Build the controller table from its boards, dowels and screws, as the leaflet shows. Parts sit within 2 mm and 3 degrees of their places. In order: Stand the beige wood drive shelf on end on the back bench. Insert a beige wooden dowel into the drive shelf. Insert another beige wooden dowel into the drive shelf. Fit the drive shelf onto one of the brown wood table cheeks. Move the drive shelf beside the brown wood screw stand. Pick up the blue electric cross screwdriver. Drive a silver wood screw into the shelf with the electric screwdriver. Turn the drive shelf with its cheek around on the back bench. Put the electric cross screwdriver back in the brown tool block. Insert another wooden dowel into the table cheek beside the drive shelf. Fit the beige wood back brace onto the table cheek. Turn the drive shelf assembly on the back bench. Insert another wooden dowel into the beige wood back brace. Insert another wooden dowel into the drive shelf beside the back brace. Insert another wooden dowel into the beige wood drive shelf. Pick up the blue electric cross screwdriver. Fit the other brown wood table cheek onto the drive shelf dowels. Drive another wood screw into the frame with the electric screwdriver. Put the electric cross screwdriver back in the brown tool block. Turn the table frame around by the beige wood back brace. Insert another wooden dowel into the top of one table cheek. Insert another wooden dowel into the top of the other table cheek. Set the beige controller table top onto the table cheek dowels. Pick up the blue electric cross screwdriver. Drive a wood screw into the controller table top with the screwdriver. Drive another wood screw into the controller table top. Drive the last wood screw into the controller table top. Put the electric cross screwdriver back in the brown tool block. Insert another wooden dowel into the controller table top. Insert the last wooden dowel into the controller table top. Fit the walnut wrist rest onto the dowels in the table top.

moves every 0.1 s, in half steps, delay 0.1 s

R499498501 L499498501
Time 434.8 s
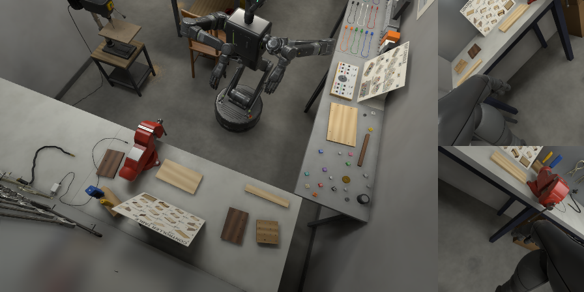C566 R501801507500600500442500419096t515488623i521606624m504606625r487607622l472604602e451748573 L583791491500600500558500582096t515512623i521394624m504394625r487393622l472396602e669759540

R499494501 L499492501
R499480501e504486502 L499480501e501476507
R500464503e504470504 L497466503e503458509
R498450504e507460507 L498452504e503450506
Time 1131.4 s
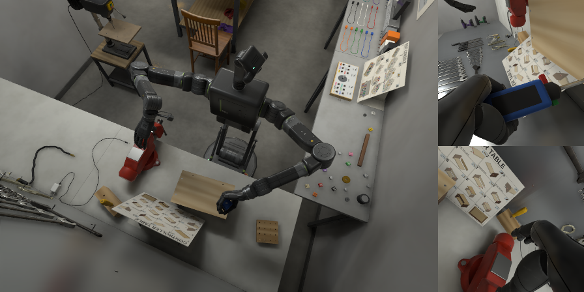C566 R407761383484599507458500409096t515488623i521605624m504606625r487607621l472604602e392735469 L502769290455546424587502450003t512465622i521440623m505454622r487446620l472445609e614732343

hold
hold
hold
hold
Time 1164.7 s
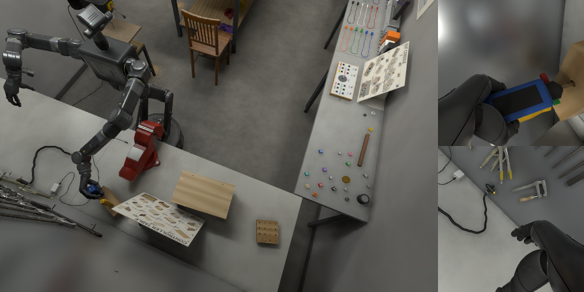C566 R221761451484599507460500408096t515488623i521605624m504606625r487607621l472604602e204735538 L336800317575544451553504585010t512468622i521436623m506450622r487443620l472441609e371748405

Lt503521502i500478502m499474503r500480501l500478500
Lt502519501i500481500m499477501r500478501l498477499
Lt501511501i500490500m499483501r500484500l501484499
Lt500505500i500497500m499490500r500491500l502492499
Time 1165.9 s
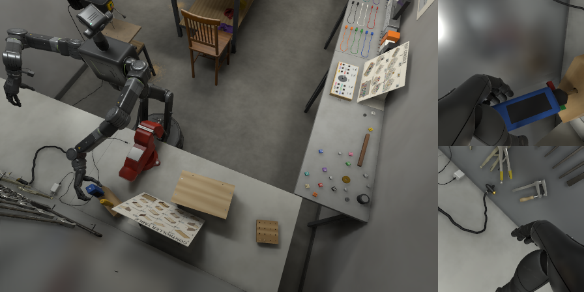C566 R221761451484599507460500408096t515488623i521605624m504606625r487607621l472604602e204735538 L328796322575544451553504584070t515496624i521411625m504410625r487410622l473410609e368746406

L452470534
L465474527
L478484518
hold
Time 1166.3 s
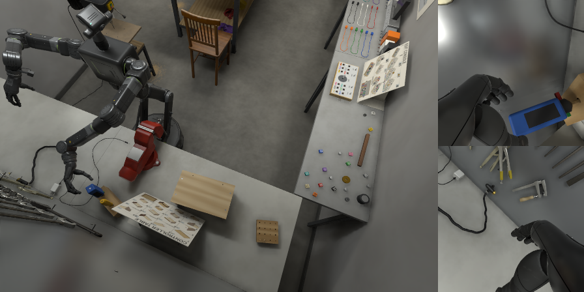C566 R221761451484599507460500408096t515488623i521605624m504606625r487607621l472604602e204735538 L318790329575544451553504584070t515496624i521411625m504410625r487410622l473410609e362744408

hold
L504498502
hold
hold
hold
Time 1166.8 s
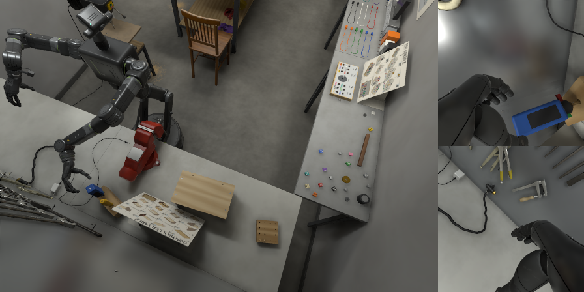C566 R221761451484599507460500408096t515488623i521605624m504606625r487607621l472604602e204735538 L317789330575544451553504585070t515496624i521411625m504410625r487410622l473410609e361744408

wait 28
L503482500e497486503
L503466500
L503460503
L503464503
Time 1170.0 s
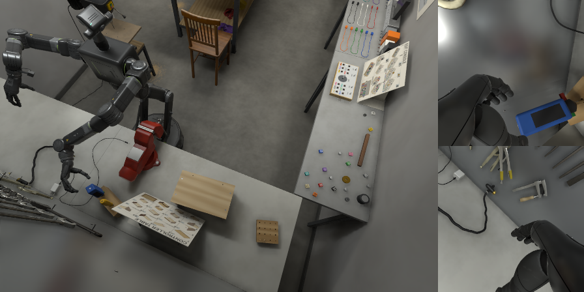C566 R221761451484599507460500408096t515488623i521605624m504606625r487607621l472604602e204735538 L317786329575544451553504584070t515496624i521411625m504410625r487410622l473410609e361741408

L504478502
hold
L503498500
L503498500
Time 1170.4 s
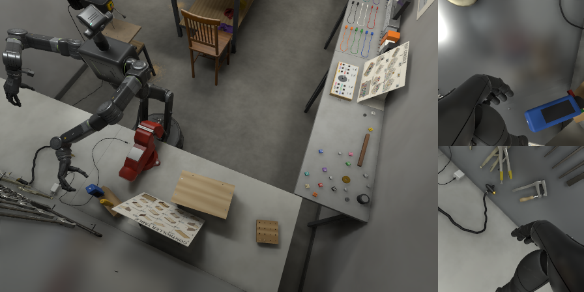C566 R221761451484599507460500408096t515488623i521605624m504606625r487607621l472604602e204735538 L317782330575544451553504584070t515496624i521411625m504410625r487410622l473410609e362739408

hold
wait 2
L506498500
hold
L504498502
